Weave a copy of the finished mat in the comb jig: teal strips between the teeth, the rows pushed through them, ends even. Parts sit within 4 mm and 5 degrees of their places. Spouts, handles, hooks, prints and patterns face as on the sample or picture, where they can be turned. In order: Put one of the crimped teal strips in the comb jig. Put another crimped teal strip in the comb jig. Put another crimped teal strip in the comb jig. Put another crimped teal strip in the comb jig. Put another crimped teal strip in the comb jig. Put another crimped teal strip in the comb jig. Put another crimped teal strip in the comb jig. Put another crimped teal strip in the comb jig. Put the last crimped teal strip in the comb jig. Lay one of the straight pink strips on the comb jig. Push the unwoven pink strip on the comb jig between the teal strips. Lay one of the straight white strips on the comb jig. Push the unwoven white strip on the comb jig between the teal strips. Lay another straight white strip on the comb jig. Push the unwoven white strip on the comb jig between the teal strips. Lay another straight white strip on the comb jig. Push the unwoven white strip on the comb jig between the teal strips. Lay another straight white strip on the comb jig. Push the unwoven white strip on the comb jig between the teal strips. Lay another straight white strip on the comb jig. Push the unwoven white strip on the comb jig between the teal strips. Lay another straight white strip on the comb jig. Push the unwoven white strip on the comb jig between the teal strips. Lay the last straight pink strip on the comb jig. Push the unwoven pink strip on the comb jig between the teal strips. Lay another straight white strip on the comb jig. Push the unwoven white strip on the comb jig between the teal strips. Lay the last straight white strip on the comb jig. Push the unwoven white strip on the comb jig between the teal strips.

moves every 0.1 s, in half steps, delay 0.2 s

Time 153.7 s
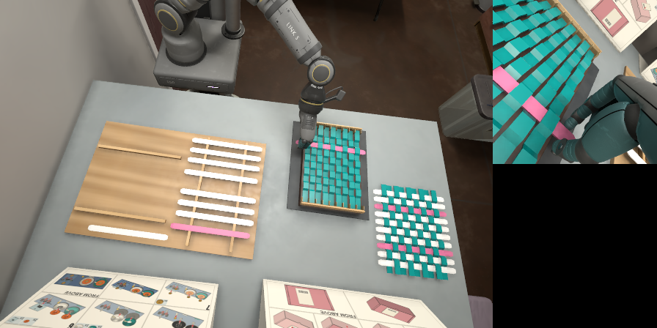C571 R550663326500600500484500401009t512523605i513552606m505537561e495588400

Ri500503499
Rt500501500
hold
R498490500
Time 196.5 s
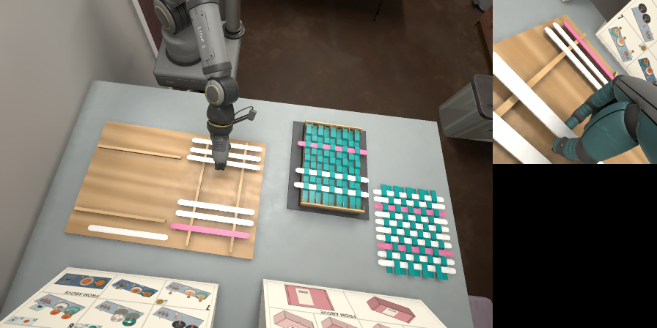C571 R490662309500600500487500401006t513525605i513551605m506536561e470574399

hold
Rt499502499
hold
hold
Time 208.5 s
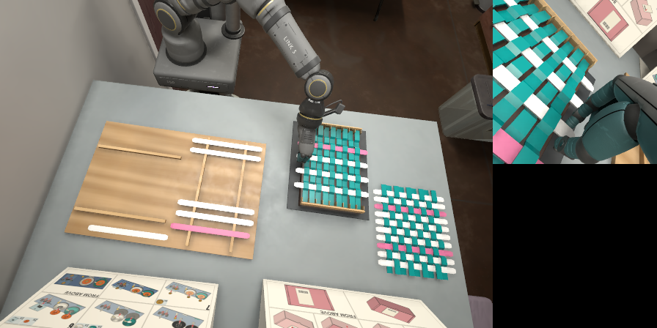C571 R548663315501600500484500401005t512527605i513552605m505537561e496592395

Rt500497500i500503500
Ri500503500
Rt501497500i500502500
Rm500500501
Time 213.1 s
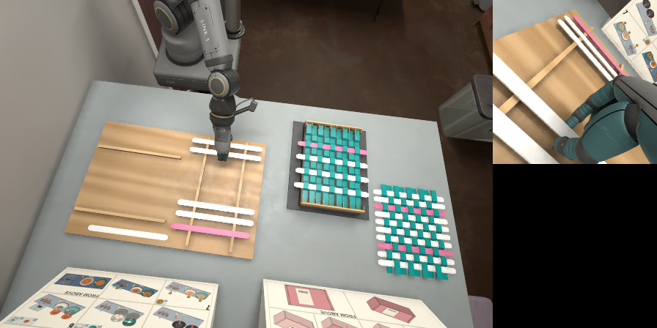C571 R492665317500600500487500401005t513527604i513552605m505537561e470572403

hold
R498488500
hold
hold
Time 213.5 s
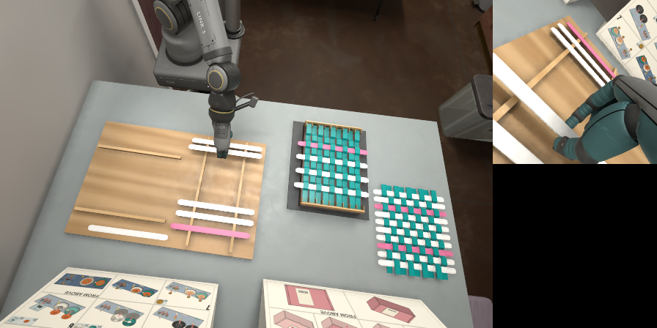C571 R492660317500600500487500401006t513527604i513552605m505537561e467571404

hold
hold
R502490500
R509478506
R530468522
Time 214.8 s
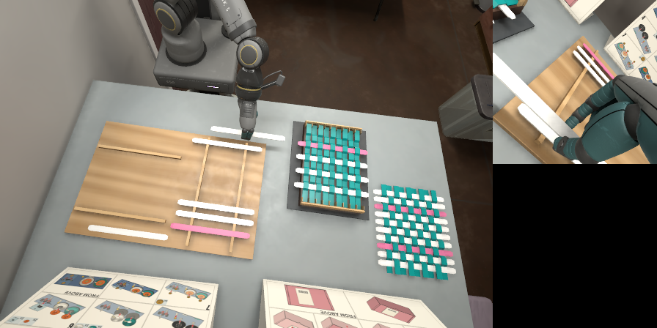C571 R509653329500600500487500401006t513527604i513552605m505537561e466570410

R579542555
R558546539
R531544524
R514530512
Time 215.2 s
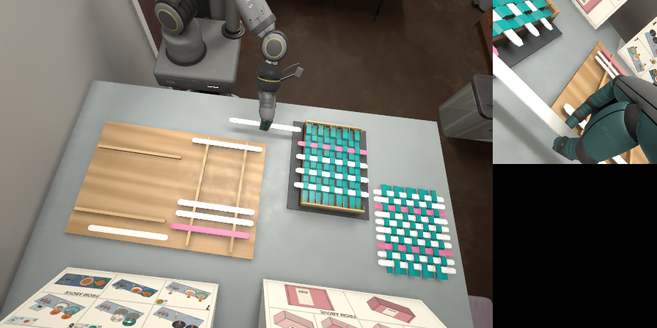C571 R521656337500600500487500401006t513527604i513552605m505537561e471571410

hold
hold
hold
hold
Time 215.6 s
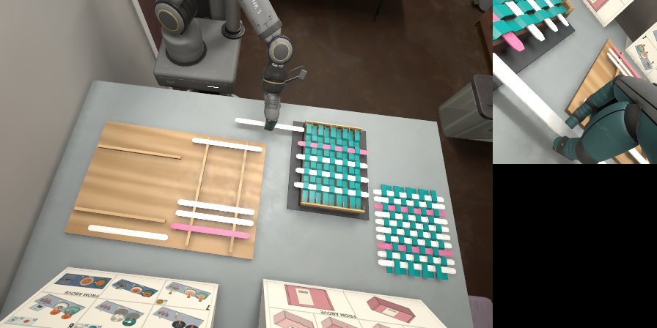C571 R525662340500600500487500401006t513527604i513552605m505537561e475573409

R500504498
R505508497
R511510497
R517506496500498500500
R522502495
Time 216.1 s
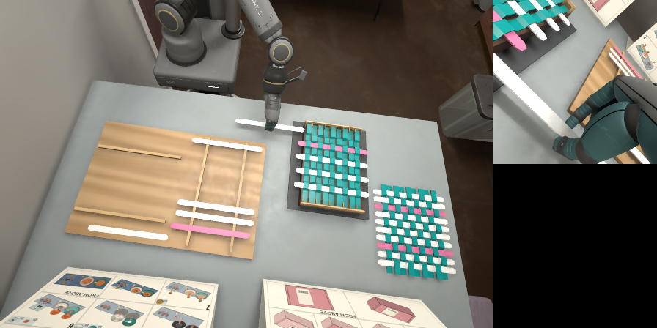C571 R526663340500600500487500401006t513527604i513552605m505537561e476573409

R524496496
R524496496
R524496496
R524498496
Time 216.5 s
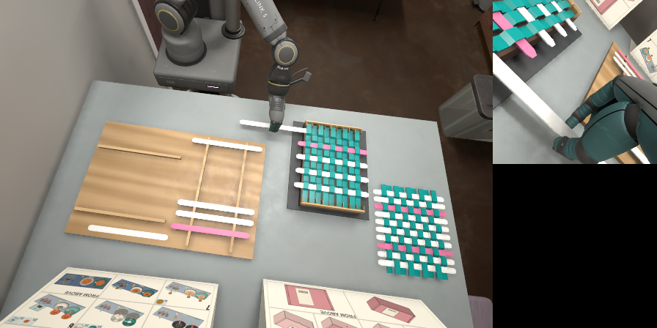C571 R530663340500600500488500401006t513527604i513552605m505537561e478574408

R524500494
R524502496
R524500494
R524500496
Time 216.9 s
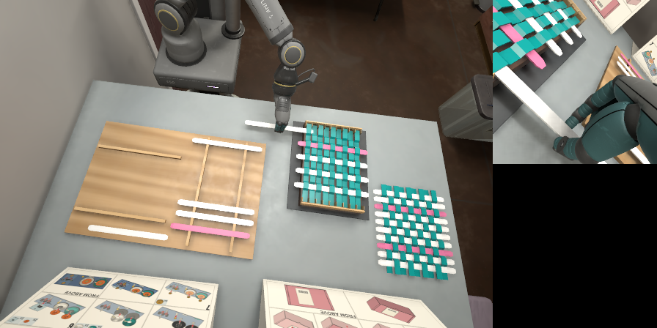C571 R534663339500600500487500401006t513527604i513552605m505537561e481576408

R524500496
R524498496
R526498494
R533498494
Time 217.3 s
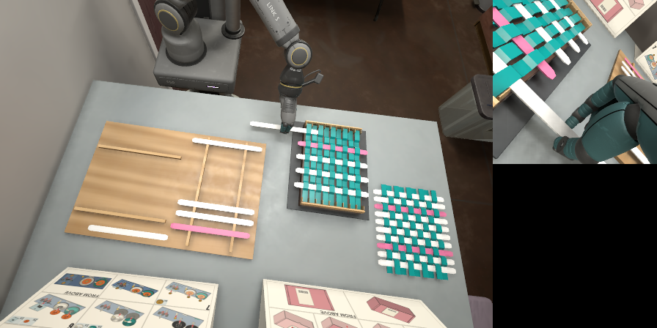C571 R538663339500600500488500401006t513527604i513552605m505537561e483577407

R539498493
R547500493e534526496
R549500492
R546500491
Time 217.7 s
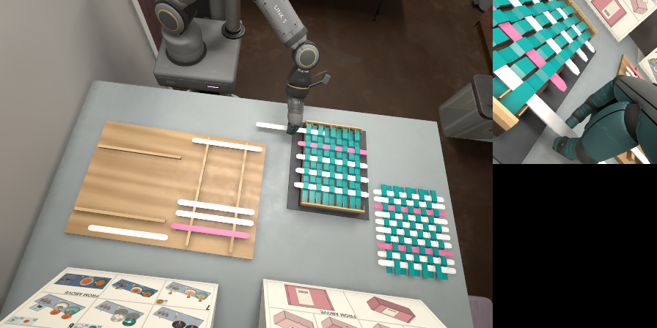C571 R543663338500600500487500401006t513527604i513552605m505537561e487579405

R539498493
R524498496
hold
hold
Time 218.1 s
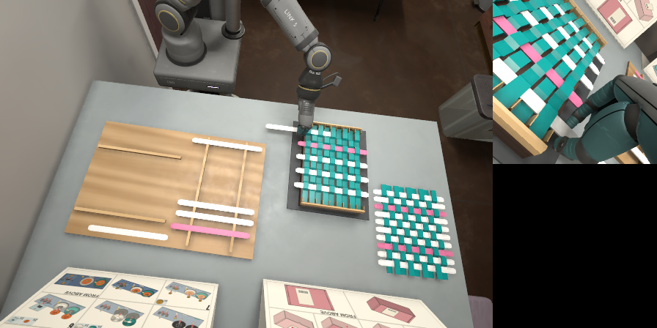C571 R550663337500600500488500401006t513527604i513552605m505537561e492583405

hold
hold
R499500498t500501500
Rt500501500i500499500
Rt500499500i500501500
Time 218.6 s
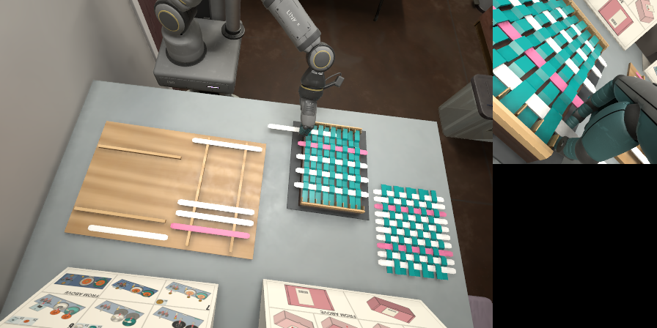C571 R551663337500600500488500401006t513527604i513552605m505537561e493584404

Rt500498500i500502500
Rt500497500i500503500
Rt500497500i500504500
Rt500497500m500500501
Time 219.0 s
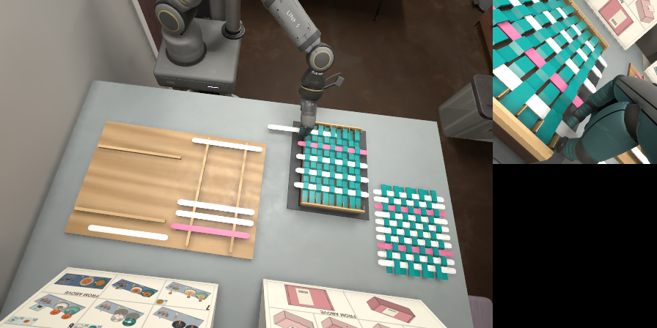C571 R551664337500600500488500401007t513526604i513553605m505537561e493584404

hold
hold
Rt500499500m500500501
R496496501
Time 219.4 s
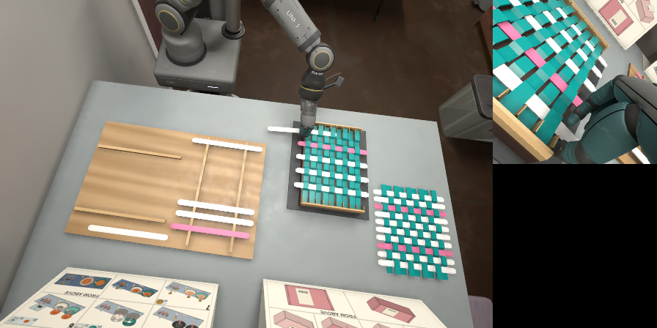C571 R551664337500600500488500401012t513522604i513557605m505537561e493584404

R489490501
R472488503
R451490506
R423494510
R398496513500502500500
R387496515
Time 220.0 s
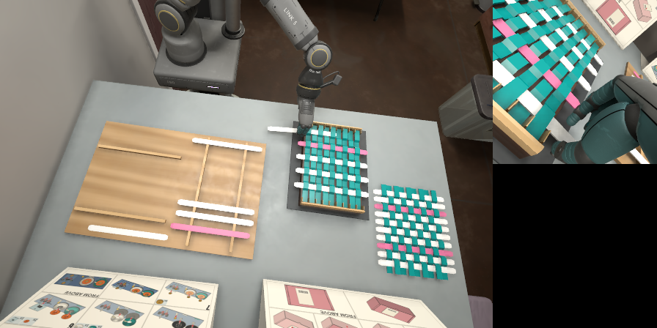C571 R548662337500600500488500401013t513522604i513557605m505537562e490582405

R391498516
R410498514
R434498510
R457500508
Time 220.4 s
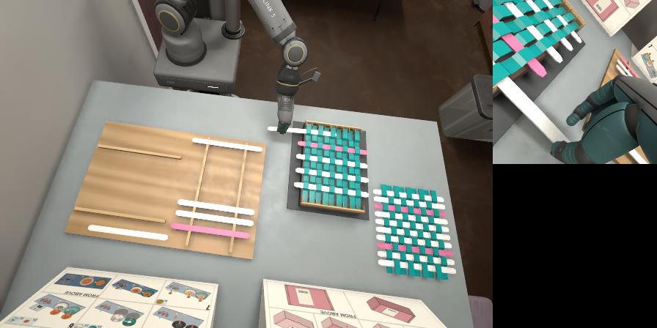C571 R533662339501600500487500401013t513522604i513557605m505537562e480575409

R477500502
hold
hold
hold
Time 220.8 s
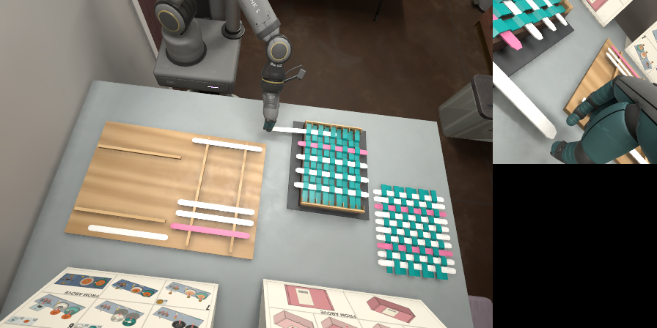C571 R525662341500600500487500401013t513522604i513557605m505537562e475573410

R505502497
R512508495
R518516494
R518522492
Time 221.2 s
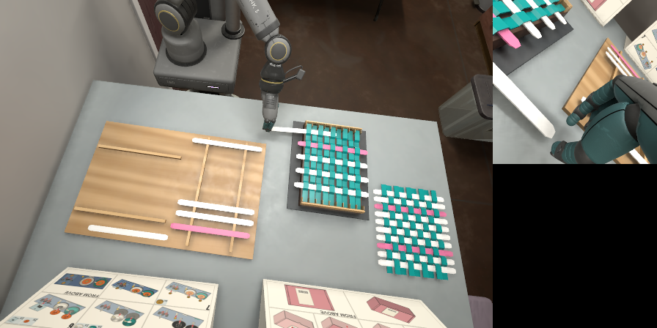C571 R524662340500600500487500401013t513522604i513557605m505537562e475573410

R514522495
R507520496
R502514499
hold
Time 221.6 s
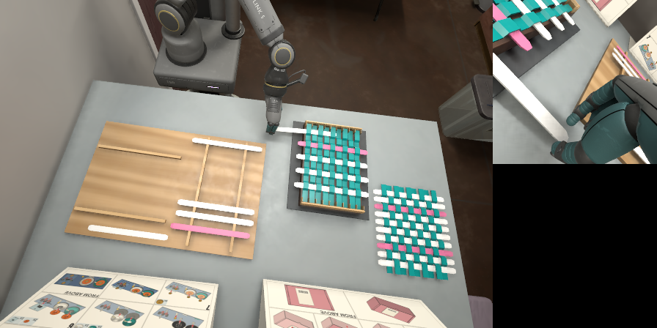C571 R527665340500600500487500401013t513522604i513557605m505537562e478574409

R498502500
Rt500503500i500498500
Rt500505500i500496500
Ri500496500
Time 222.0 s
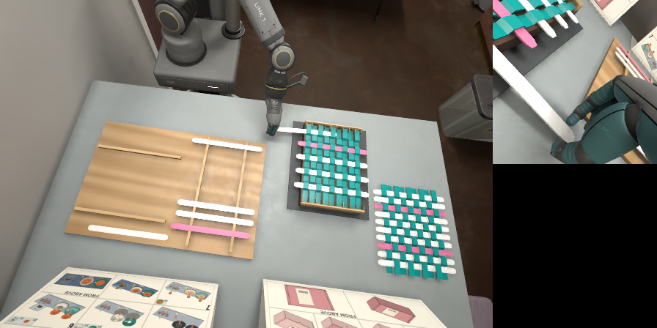C571 R528667340500600500487500401013t513522604i513557605m505537562e480575409

Rt500504500i500495500
Rt500504500i500495500
Rt500504500i500495500
R498498500500502500500t500501499i500499499
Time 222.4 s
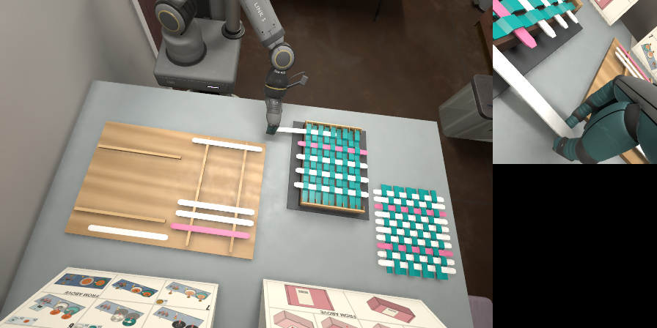C571 R527667339500600500487500401006t513526605i513553606m505537562e479575409

R498492501500504500500t500500499m500500499
R499486504500508500500
R498480508500510500500
R498480508500512500500m500500499
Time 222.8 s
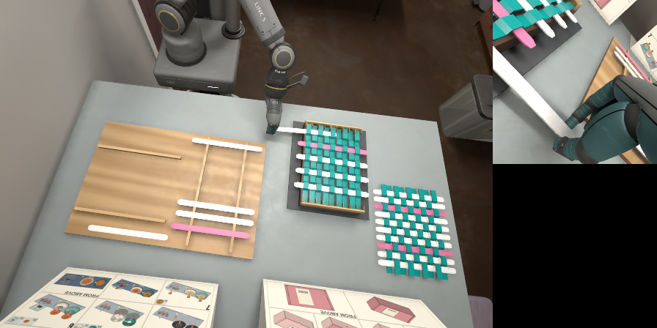C571 R527666340500600500486500401006t513526604i513552605m505537562e479575409

R497484505
R497490503500506500500
hold
R498498500
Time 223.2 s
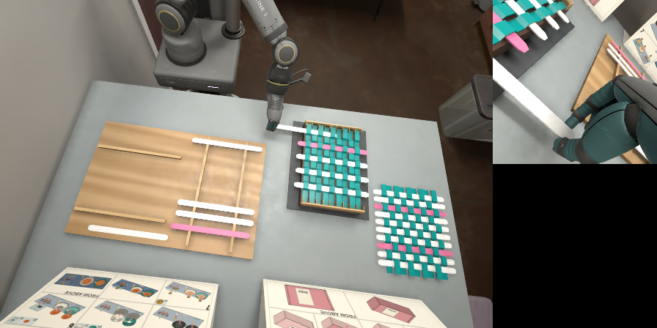C571 R527663341500600500480500402006t513526604i513552605m505537561e479574409

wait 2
R507500496
R518500494
R533500492
R546500491
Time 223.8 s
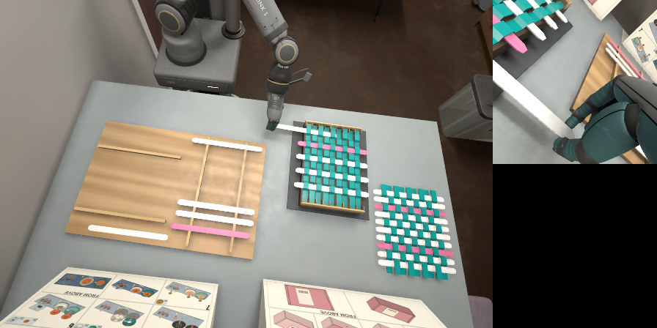C571 R527663341500600500480500402006t513526604i513552605m505537561e479574409

R556500489
R561500488500502500500
R565500489
R563500489
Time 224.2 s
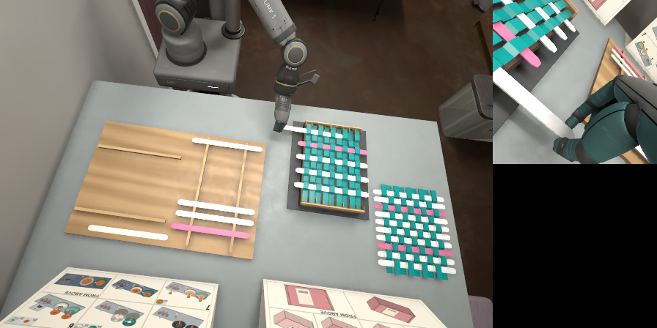C571 R534663340500600500479500402006t513526604i513552605m505537561e483577408

R563500489
R558498490500502498500
R548498491
R535498492t500502500
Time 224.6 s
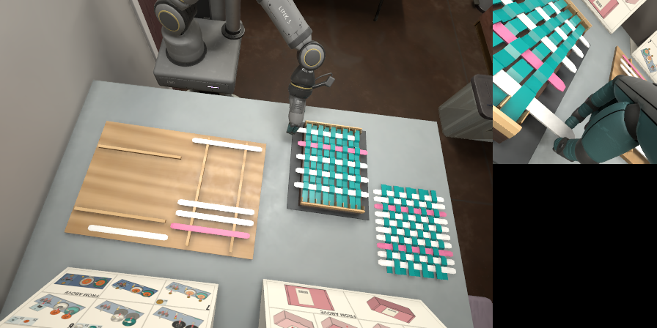C571 R544663338499600500479500402006t513526604i513552605m505537561e490582406

R520500495
hold
hold
hold
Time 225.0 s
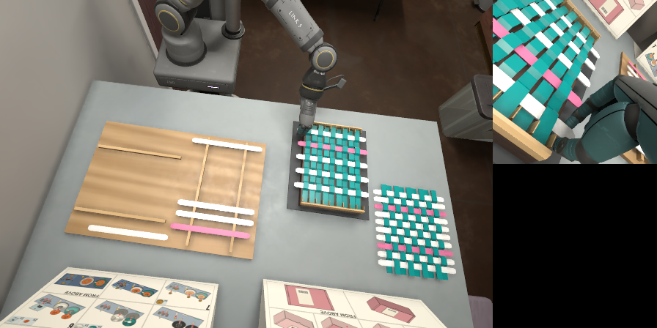C571 R551663337500600500478500403006t513526604i513552605m505537561e494586404

R498498500
hold
Rt501501500
Rt500501500
Rt500499500i500501500
Ri500502500
Rt500498500i500503500
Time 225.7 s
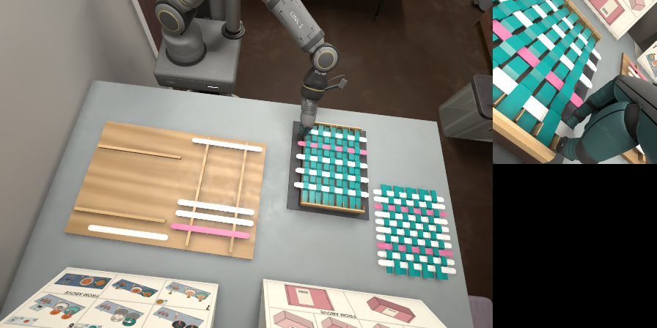C571 R551664337500600500478500403006t513526604i513552605m505537561e494586404

Rt500498500i500502500
R498496500t500497500i500502500m500500501
R498488500
R496478499
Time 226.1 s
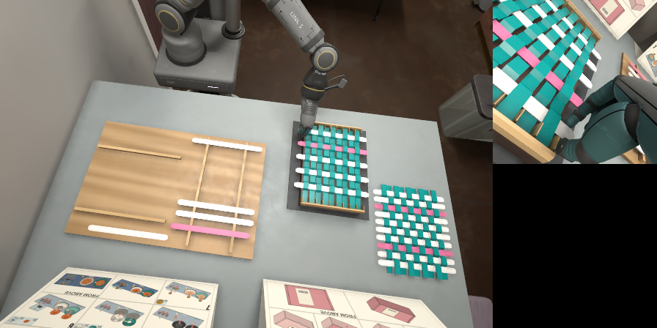C571 R551663337500600500478500403009t512525604i513554605m505537561e494586404

R484462496i499501500
R469452492500498500500
R434450485
R402458479500496500500
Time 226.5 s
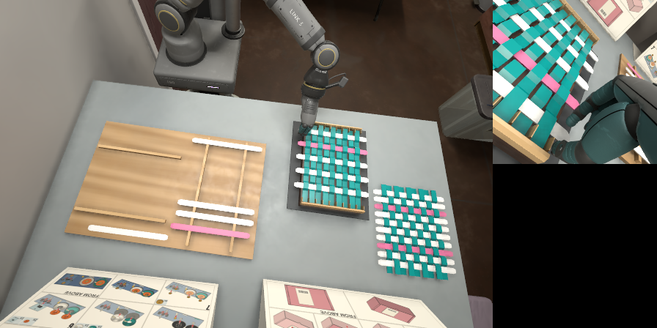C571 R551661337500600500478500403011t512522604i513555605m505537562e493585404

R371470474500494500500
R353482471500492500500
R342490471
R340496470500494500500
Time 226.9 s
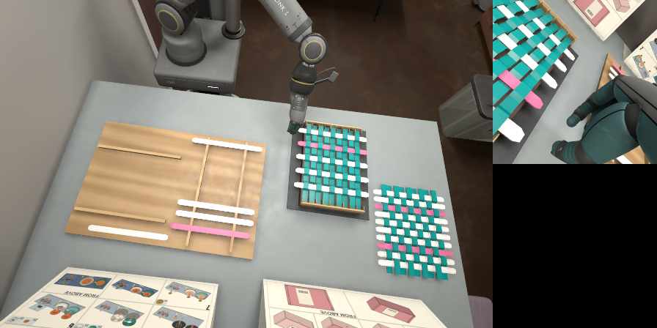C571 R539654334500600500480500402011t512523604i513556605m505537562e484578406

R340504470502494500500
R345510469502492500500
R362518474
R384526479500494500500
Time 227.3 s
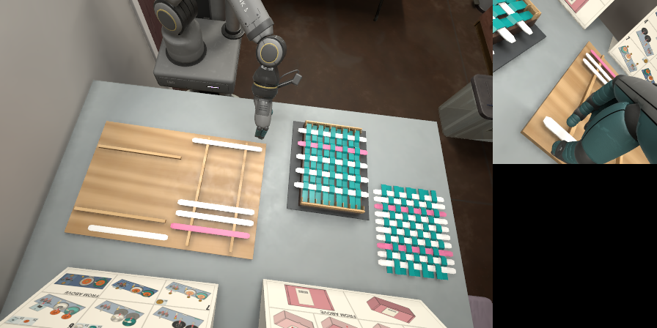C571 R518653330501600500483500401011t512523604i513556605m505537562e470571408

R419530486
R451530492
R476522496
hold
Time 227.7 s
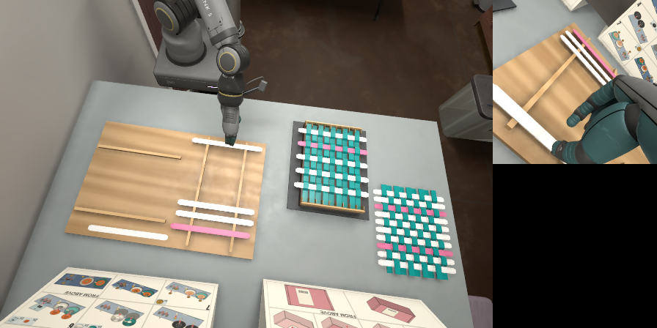C571 R496657325501600500487500401011t512523604i513556605m505537562e462569410

hold
hold
hold
R498508500
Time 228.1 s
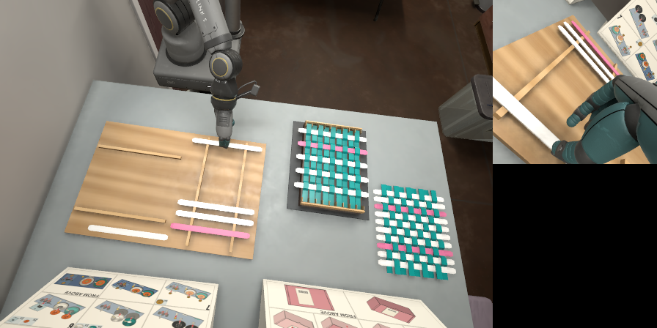C571 R493659325500600500487500401011t512523604i513556605m505537562e462570409

R498516500
R498528500
R499534498500500502500
R498534500
R498528500
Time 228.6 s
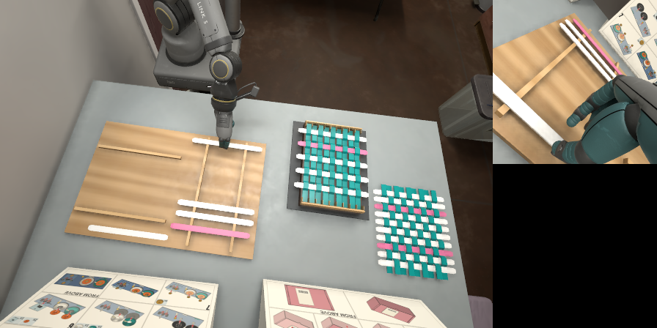C571 R493661325500600500487500401011t512523604i513556605m505537562e463570408

hold
hold
hold
Rt500503500i500499500
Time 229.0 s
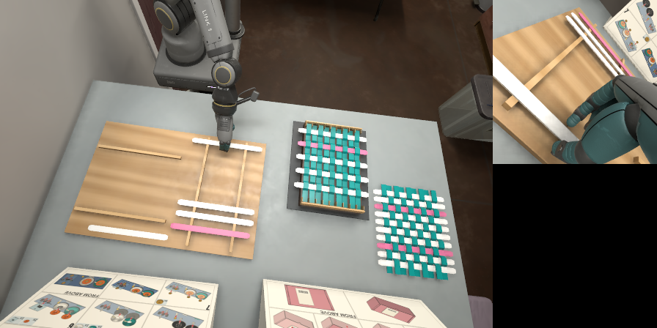C571 R493666325499600500487500401011t512523604i513556605m505537562e466571407

Rt500505500i500497500
hold
Rt500505500i500497500
Rt500504500i500496500
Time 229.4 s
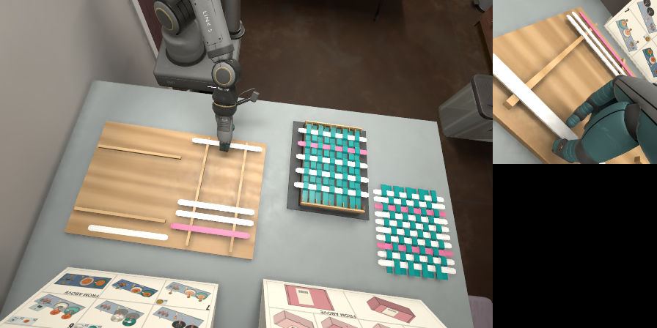C571 R493666325499600500487500401008t512525604i513554605m505537562e466571406

Rt501500500i500501500
Ri500500499
R498494500m500500499
R498486500t500502499i500498500
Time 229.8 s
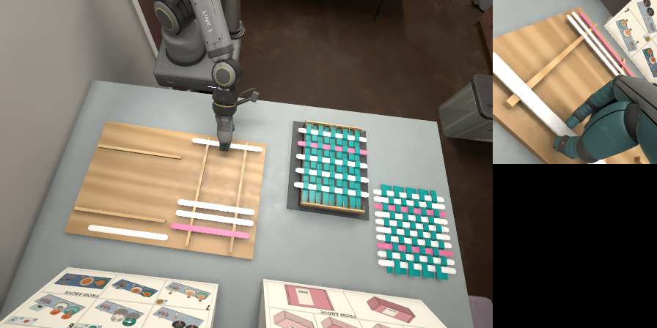C571 R493666325499600500487500401005t513527605i513553605m505537562e466571406

R498474500
R498466500
R498466500
R498470500
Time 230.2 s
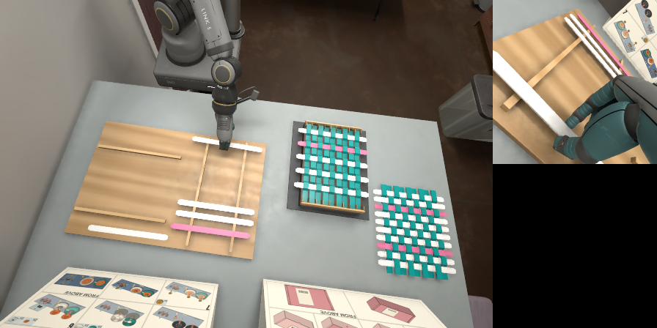C571 R493664325499600500487500401005t513528604i513553605m505537561e465571407

R498480500
Rt500501500
hold
hold
